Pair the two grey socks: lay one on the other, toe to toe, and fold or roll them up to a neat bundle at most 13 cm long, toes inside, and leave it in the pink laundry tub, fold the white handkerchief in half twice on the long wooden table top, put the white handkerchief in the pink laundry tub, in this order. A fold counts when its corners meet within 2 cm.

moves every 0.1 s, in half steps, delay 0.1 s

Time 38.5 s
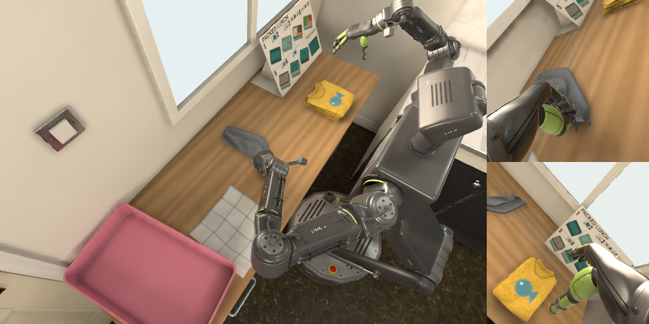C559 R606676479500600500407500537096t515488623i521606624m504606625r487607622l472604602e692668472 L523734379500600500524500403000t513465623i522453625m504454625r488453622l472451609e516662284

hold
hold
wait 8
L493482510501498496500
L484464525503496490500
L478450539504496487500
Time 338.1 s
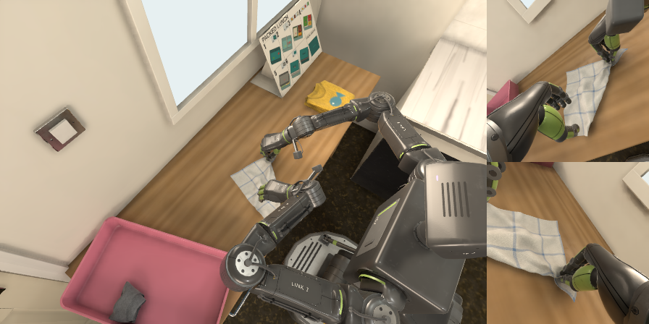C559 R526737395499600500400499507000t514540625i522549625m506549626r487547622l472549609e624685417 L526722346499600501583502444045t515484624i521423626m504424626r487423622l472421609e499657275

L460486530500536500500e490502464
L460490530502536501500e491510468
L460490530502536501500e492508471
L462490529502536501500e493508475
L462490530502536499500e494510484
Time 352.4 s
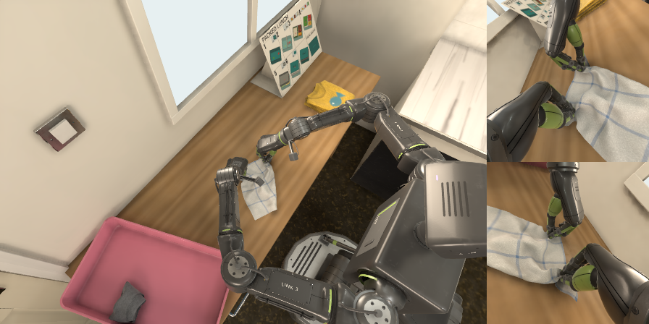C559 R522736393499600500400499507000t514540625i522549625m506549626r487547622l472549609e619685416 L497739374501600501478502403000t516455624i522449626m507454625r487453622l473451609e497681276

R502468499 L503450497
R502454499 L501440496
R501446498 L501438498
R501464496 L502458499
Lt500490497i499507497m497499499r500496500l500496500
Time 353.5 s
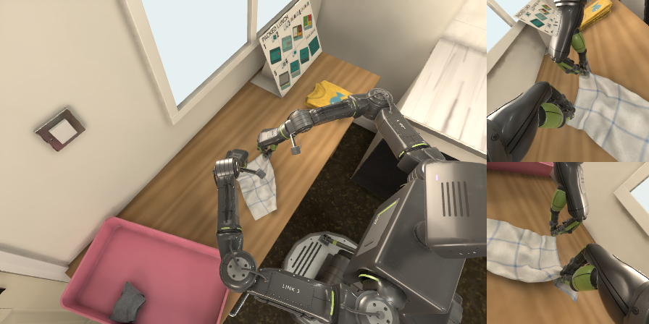C559 R522725393499600500400499507000t514540625i522549625m506549626r487547622l472549609e619680416 L497725374501600502478502403000t515455624i522447626m504451624r487449622l473447609e497675275

Lt500499499
Lt500499499l500499500
R501500498 L501500498500494500500t500505500i500496500m500493501r500493501l499493501
R501504498 L501504498500488500500t500518501i501485501m500481502r500485501l498485501
R501510498 L498510499499478502500t500526501i501478501m500475500r500476501l500477500e499488496
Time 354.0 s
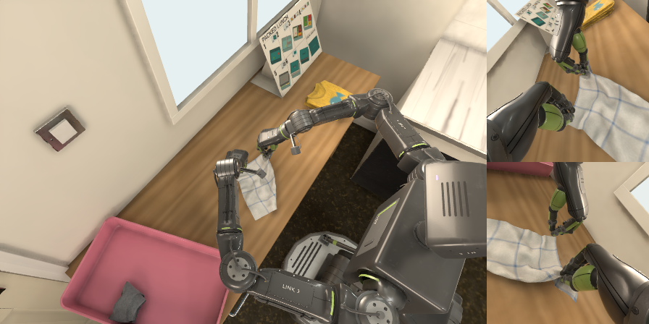C559 R522726393499600500400499507000t514540625i522549625m506549626r487547622l472549609e619680416 L497725374501600502481502402000t514459623i521446626m503446626r487445622l472443610e497674275

R501514498 L498516499499470502500t500522500i500478500r500482499l500484500e499482496
R502516499 L498518499500464500500i499487499m501490499r500489499l501490499e500480494
R500518500 L499522498500458500500i499495499r500495499l501495499
R501520498 L498522499500456500500
R501520498 L498522499500458500500t501500501
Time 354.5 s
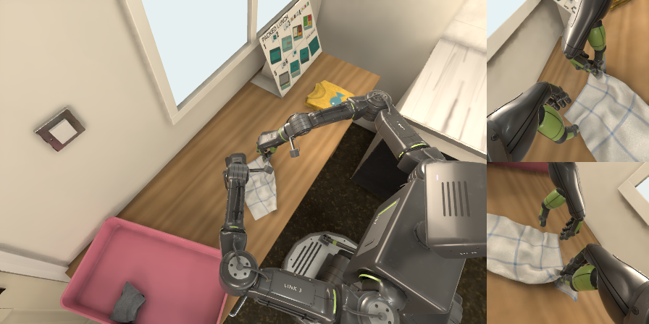C559 R522731393499600500400499507000t514540625i522549625m506549626r487547622l472549609e619682416 L496731374500600502513502401046t514484624i521422626m504423626r487423622l472422609e497670274

R502516499 L498520499500460500500l500499500
R502514499 L500518500500464500500
R501510498 L500512500500474500500t500499500
R501506498 L501508498500484500500
R501502498 L501510498500492500500
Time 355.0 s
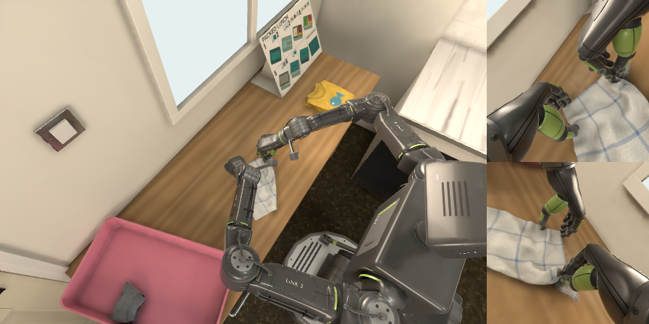C559 R522735393499600500400499507000t514540625i522549625m506549626r487547622l472549609e619685416 L495736374500600502542502409046t515484625i521422626m504423626r487422622l472420609e497669277

L501514496
L501512498
L501508498
L501506498
L501506498
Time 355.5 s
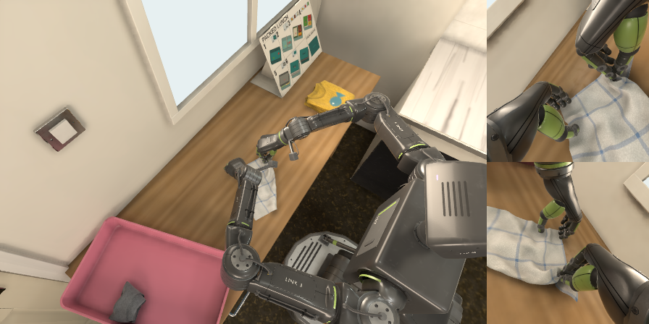C559 R522735393499600500400499507000t514540625i522549625m506549626r487547622l472549609e619685416 L495739374500600502544502410046t515483625i521422626m504423626r487422622l472420609e498671277

hold
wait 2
Rt505535481 Lt500495500i500506500m500505500r500505500l500506500
Rt505534483i497481491
Rt505533483m499489494 Li500506500m500505500r500505500l500505500
Rt504533484 Lt500495500i500507500m500505500r500505500l500505500
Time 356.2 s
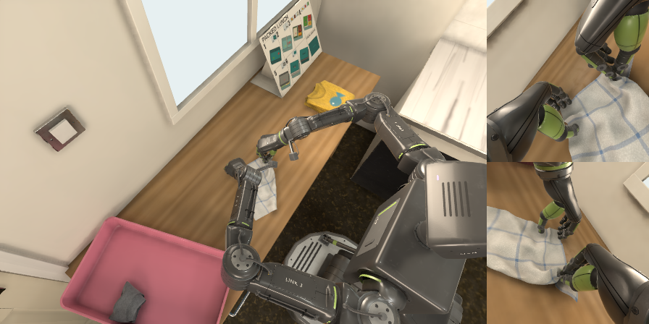C559 R522735393499600500400499507000t514540625i522549625m506549626r487547622l472549609e619685416 L495739374500600502544502410040t515482625i521427626m504427625r487426622l472425609e498671278

Rt505532484i497482491 Li500506500m500505500r500505500l500505500
Lt500495500i500507500m500505500r500505500l500505500
Rt505532485 Lt500494500i500507500m500505500r500505500l500505500
Ri496482492 Li500507500m500505500r500505500l500505500
Rt504531485 Lt501493500i500507500m500505500r500505500l500505500
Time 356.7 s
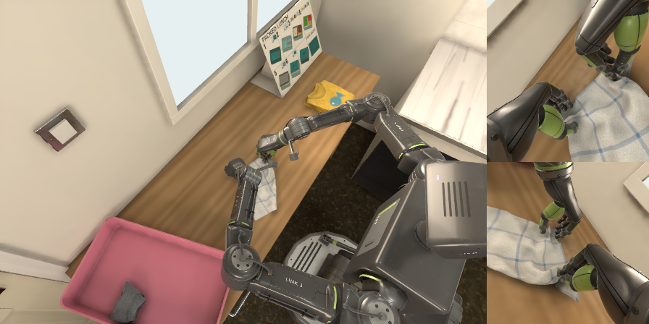C559 R522735393499600500400499507000t515540625i523549625m505549626r487547622l472549609e619685416 L495739374500600502544502410027t514478625i521436626m504434625r487433622l472432609e498671278

Lt501493500i500507500m500505500r500505500l500505500
Lt501493500i500507500m500505500r500505500l500505500
Lt500493499i500508499m500505500r500505500l500505500
Lt500493499i500508498m500505499r500505500l500505500
Lt500493499i500506498m500505499r500506500l501505500
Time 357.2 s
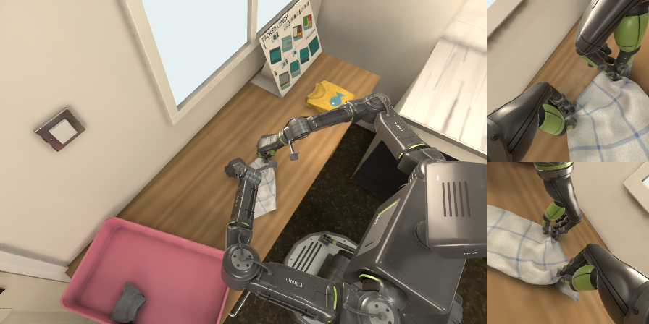C559 R522735393499600500400499507000t515540625i523549625m505549626r487547622l472549609e619685416 L495739374500600502544502410010t515470625i521447626m504442626r487441622l472440609e498671278

Lm500505500r500506500l501505500
Lt500495500r500506500l500505500
Lt500494500m500504500r500506500l500505500
Lt500493500m500505500l500505500
Lt500492499m500505500
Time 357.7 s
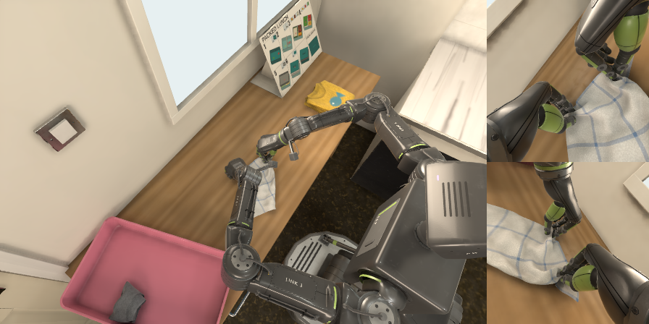C559 R522735393499600500400499507000t515540625i523549625m505549626r487547622l472549609e619685416 L495739374500600502544502410000t515465625i522452625m504449625r487450622l472448609e498671278

Lt500490499i499499501
Lt501488497i499503499m500502499
Lt502477492i498510496m500505497
Lt503468485i498517492m501508495
Lt504467484i498518492m501509495
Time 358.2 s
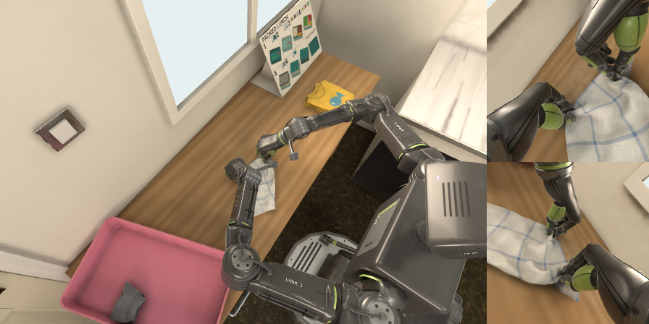C559 R522735393499600500400499507000t515540625i523549625m505549626r487547622l472549609e619685416 L495739374499600502544502410000t515461625i521449626m504451626r487452622l472452609e498671278

hold
hold
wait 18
L501498496e501492502
R501494498 L501492496
R501486498 L502476499t503469485
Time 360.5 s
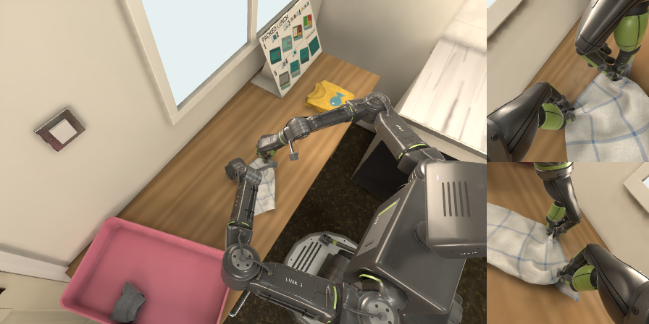C559 R522735393499600500400499507000t515540625i523549625m505549626r487547622l472549609e619685416 L495739374499600502544502410000t515460625i522449626m504451626r487452622l472452609e498670278

R501474498 L502458499
R501462496 L501444496
R503450497e498474501 L501436496
R502454499e498476501 L502446499
R501476498e498486501 L501472498
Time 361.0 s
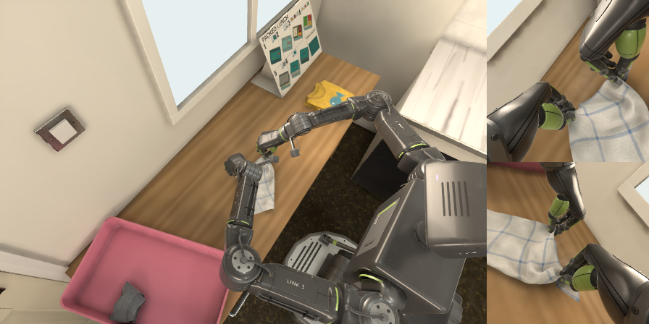C559 R522728393499600500400499507000t515540625i523549625m505549626r487547622l472549609e619681416 L495728374499600502544502410000t515460625i522449626m504451626r487452622l472452609e498664276

Re498498499 L501494498498500499500e503494503
L501498498e501492502
hold
hold
hold
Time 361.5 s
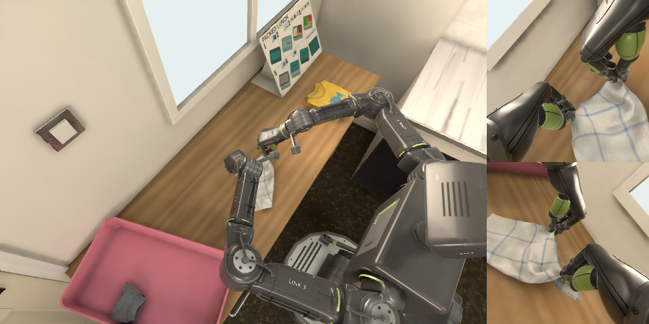C559 R522725393499600500400499507000t515540625i523549625m505549626r487547622l472549609e619680416 L495725374500600501544501410000t515460625i522449626m504451626r487452622l472452609e498662276

R501496498
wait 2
R506480493 L503478488500498500500
R510460486 L508458479500496500500
R514440481 L512438468502494501500
R518430476 L514428460500492500500
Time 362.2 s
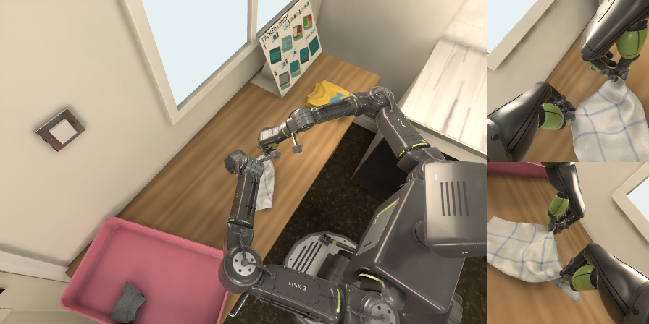C559 R523721392498600500400498507000t515540625i523549625m505549626r487547622l472549609e620678417 L496721372500600501546501411000t515460625i522449626m504451626r487452622l472452609e498660274

R519424470 L516424455499490502500e504452464
R518424466 L519424451500488500500
R518426461 L520428446500486500500
R517428457e488456492 L522434440498484499500
R516430455 L523438438498484499500
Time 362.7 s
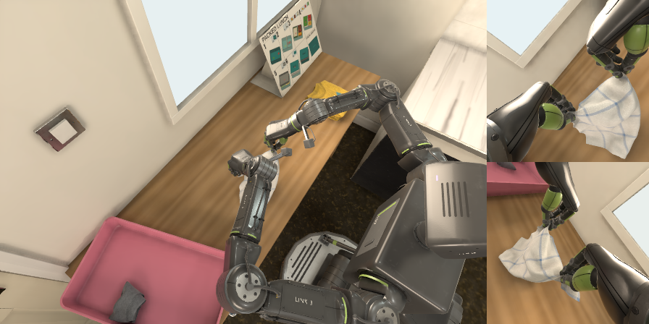C559 R528701384498600500400498507000t515540625i523549625m505549626r487547622l472549609e619669416 L501701360499600502555503416000t515460625i522448626m504451626r487452622l472452609e499648263

R516432453 L525438436498484499500
R517436451 L526442435498484499500e514464454
R516442453 L524448434498484499500e514466452
R516454455 L523460438500486500500
R515470456 L521472444500490500500
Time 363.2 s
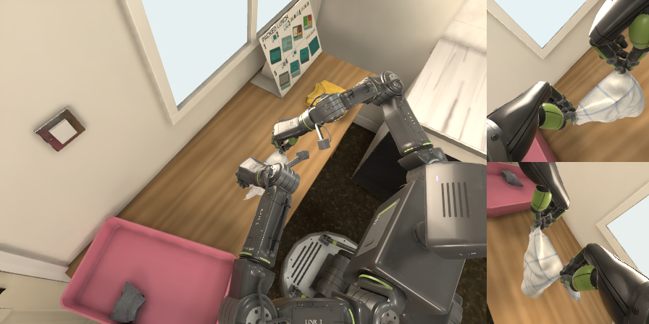C559 R532684371498600500400498507000t515540625i523549625m505549626r487547622l472549609e616658414 L507686343499600502567502426000t515460625i522448626m504451626r487452622l472452609e502639250

R513482464 L516482455498492499500
R510488474 L512488466
R506492485 L510492482498498499500
hold
hold
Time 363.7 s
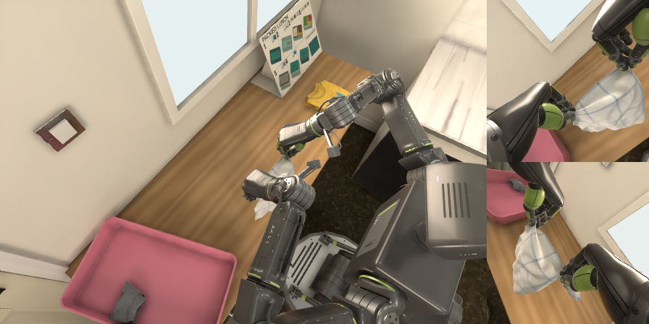C559 R535679363498600500400498507000t515540625i523549625m505549626r487547622l472549609e613654412 L511681332499600502572502430000t515460625i522448626m504451626r487452622l472452609e504637241

hold
hold
hold
hold
hold
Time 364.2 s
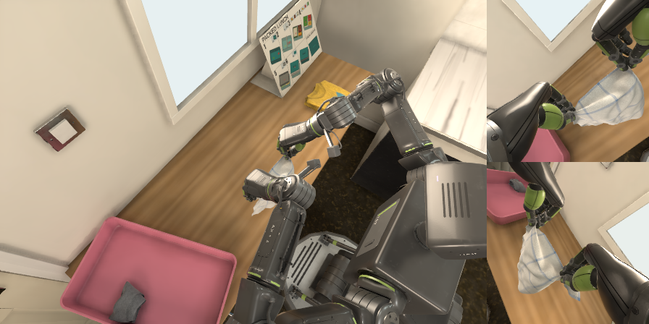C559 R535679363498600500400498507000t515540625i523549625m505549626r487547622l472549609e613654412 L511681332499600501572501430000t515460625i522448626m504451626r487452622l472452609e504637242

hold
hold
hold
hold
hold
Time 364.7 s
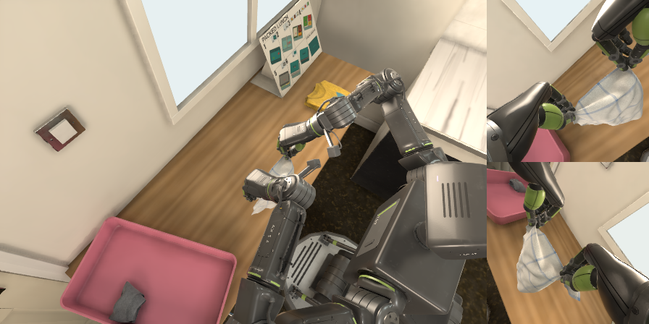C559 R535679363498600500400498507000t515540625i523549625m505549626r487547622l472549609e613654412 L511681332499600501572501430000t515460625i522448626m504451626r487452622l472452609e504637242

hold
hold
hold
hold
hold
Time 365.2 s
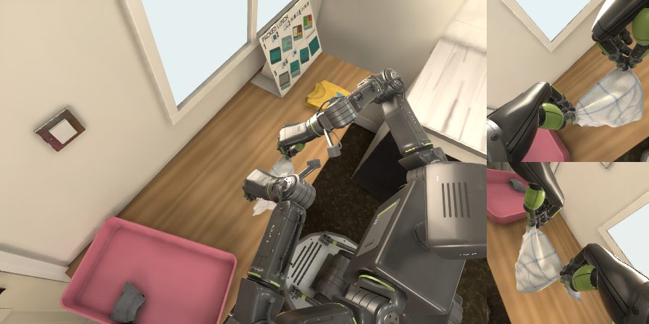C559 R535679363498600500400498507000t515540625i523549625m505549626r487547622l472549609e613654412 L511681332499600501572501430000t515460625i522448626m504451626r487452622l472452609e504637242

hold
hold
hold
hold
hold
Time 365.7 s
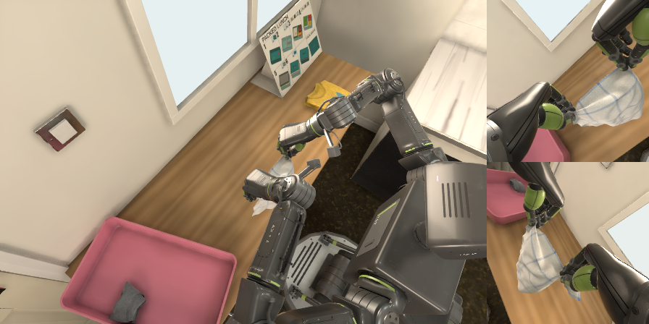C559 R535679363498600500400498507000t515540625i523549625m505549626r487547622l472549609e613654412 L511681332499600501572501430000t515460625i522448626m504451626r487452622l472452609e504637242

hold
hold
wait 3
R515512506500512500500 L513510504499498502500
R528526512500524500500 L524524509
R534536518500530500500 L533534516500496500500
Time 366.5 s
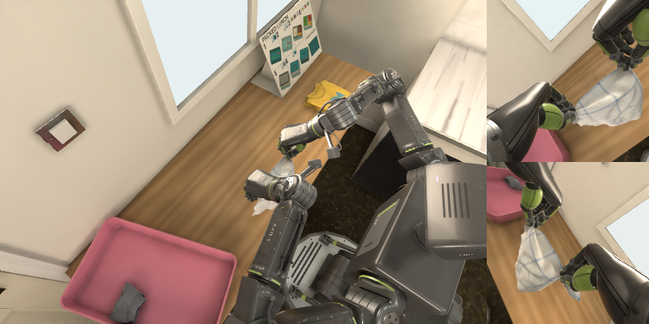C559 R536681364499600500401499513000t515540625i523549625m505549626r487547622l472549609e614654412 L513683333499600501572502431000t515460625i522448626m504451626r487452622l472452609e504637243

R538540520500534500500 L536538519
R536546519500536500500 L535542517500496500500e501496538
R528550512502532501500i496483492 L526546510e499500531
R509554498502524501500 L507548498502498501500
R487554486500518500500 L487550486
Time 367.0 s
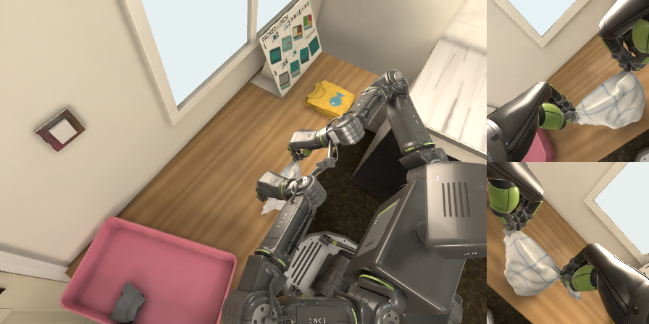C559 R545694369498600501409498542000t515540625i523549625m505549626r487547622l472549609e619657414 L521695337499600501574502433000t515460625i522448626m504451626r487452622l472452609e503637252

R470548474501510498500 L469544476
R459540469501504498500 L459536471
R455534470e446508480 L455530470
R452530473499498502500e452508480 L452528473
R449530483499494502500 L448528485
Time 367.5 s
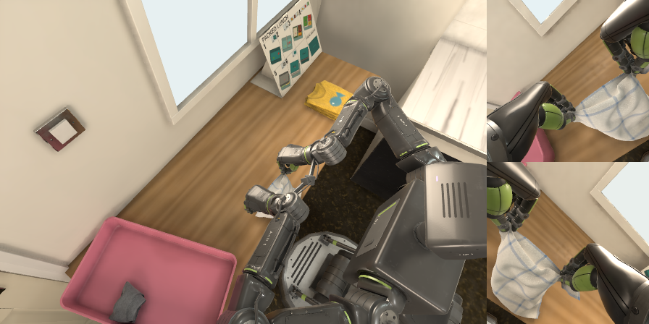C559 R535706362499600501412499548000t515540625i523549625m505549626r487547622l472549609e606661411 L511706330499600502574502433000t515460625i522448626m504451626r487452622l472452609e500645244

R447532495500490500500 L447528497e494522479
R448532506500488500500 L448532506e494518492
R450534512499486502500 L449532512
R451534519499484502500 L451534519
R453534524501482502500 L453534524
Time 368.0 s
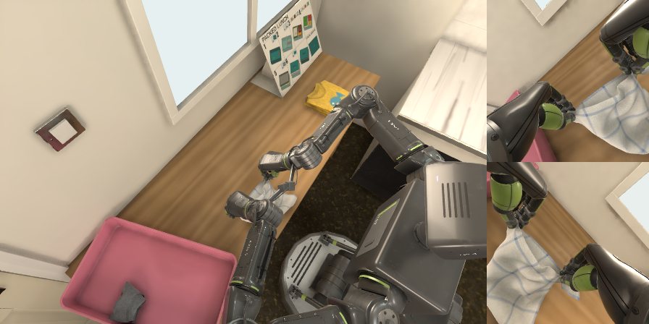C559 R520716362499600500408499538000t515540625i523549625m505549626r487547622l472549609e598667407 L496715330499600501574501433000t515460625i522448626m504451626r487452622l472452609e498652239

R458536529501480502500 L458534529500498500500
R459534532499480502500 L459534532
R461534534499480502500 L459534532502498501500
R461534534499480502500 L459536532e495516532
R459534534499480502500 L459534532502498501500
